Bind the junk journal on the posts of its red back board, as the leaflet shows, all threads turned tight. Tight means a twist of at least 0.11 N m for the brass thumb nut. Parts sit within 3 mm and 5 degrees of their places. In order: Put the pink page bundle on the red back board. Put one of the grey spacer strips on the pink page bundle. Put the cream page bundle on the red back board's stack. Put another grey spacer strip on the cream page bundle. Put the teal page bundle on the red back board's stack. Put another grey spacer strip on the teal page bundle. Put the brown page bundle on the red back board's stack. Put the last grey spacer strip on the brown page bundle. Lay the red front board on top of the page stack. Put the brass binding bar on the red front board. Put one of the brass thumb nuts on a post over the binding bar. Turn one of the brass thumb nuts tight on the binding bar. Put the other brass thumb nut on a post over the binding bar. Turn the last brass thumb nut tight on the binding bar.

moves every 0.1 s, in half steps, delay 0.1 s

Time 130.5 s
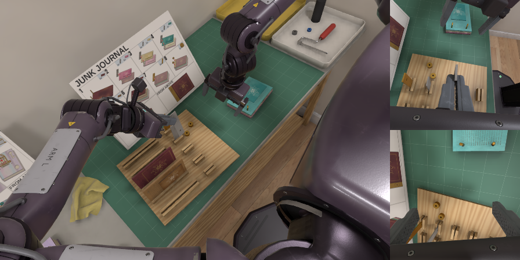C558 R492669373469594516579534449110e565572405 L461651352555574540572484432002e436569252

R432450437518490527500 L483496494482482475500
R434450436515490527500 L483496494482482475500
R434448436515490527500 L485494495484484477500
R434448436516490529500 L484494498484484477500
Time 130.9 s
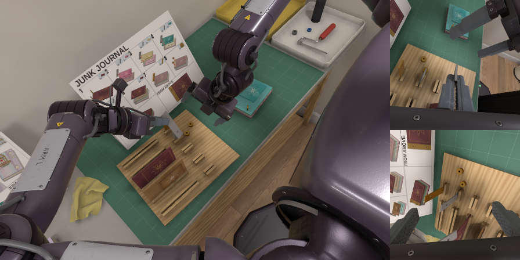C558 R476657360450583524573556460110e550569400 L457650351563568538575461446002e436572254

R437450439518490527500 L483494497482484475500
R443454443515492524500 L483494497482484475500
R459464456511494520500 L484494498482484478500
R474478472507496513500 L487496498482484478500
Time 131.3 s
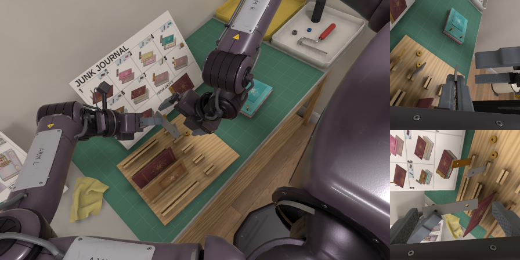C558 R463648348434569529563572471110e536568391 L452649350570561537571441462002e436574256

R490488487 L492494500488488484500
R500496497501500501500 L496496498493494490500
hold
R506498500
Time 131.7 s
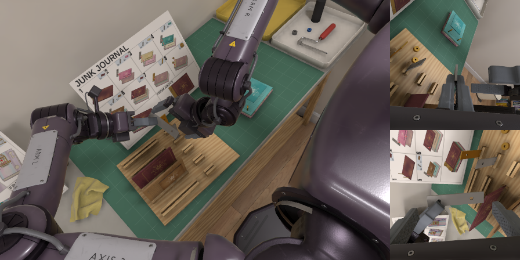C558 R462647346432567530561574473110e534568390 L450649350573557538568433470002e436576257

L503498500500498500500
hold
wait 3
L504498502
R506500500
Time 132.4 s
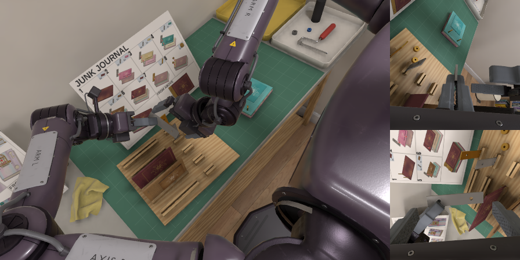C558 R462647346432567530562574473110e534568390 L450649350573557539568433470002e436576257

hold
hold
hold
R499502501
R493506504
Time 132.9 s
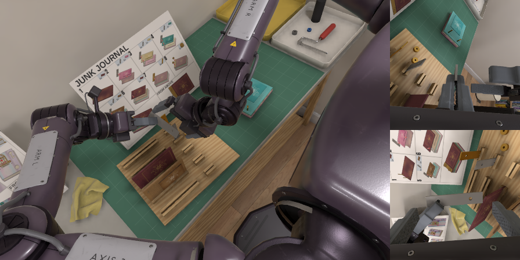C558 R462647346432567529562574473110e534568390 L450649350573557539568433470002e436576257

R487514507
R483520508
R483518508
R486514508501500499500
